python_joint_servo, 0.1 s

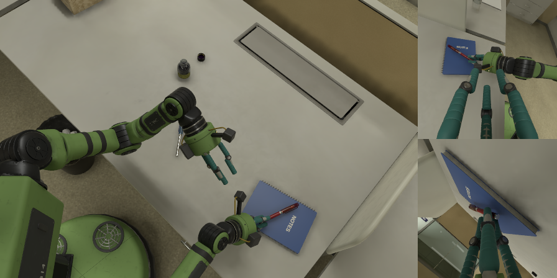R joints 58 -4 -67 55 -162 46 -48, 683 117 37, 73 32 -60, -55 -24 -80, 14. L joints 36 26 6 110 -113 98 26, 548 198 228, 53 -64 -56, -23 -74 63, 36. Torso joints 622. Camera 454 -104 1103, 5 42 -90, 100 -2 5
right.servo_j([1.015, -0.073, -1.162, 0.967, -2.836, 0.804, -0.832])
right.gripper.move(0.014)
left.servo_j([0.635, 0.448, 0.108, 1.912, -1.970, 1.717, 0.461])
left.gripper.move(0.036)
torso.move(0.622)

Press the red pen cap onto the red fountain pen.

right.servo_j([1.038, -0.067, -1.223, 0.951, -2.812, 0.779, -0.788])
right.gripper.move(0.009)
left.servo_j([0.637, 0.448, 0.108, 1.911, -1.970, 1.718, 0.462])
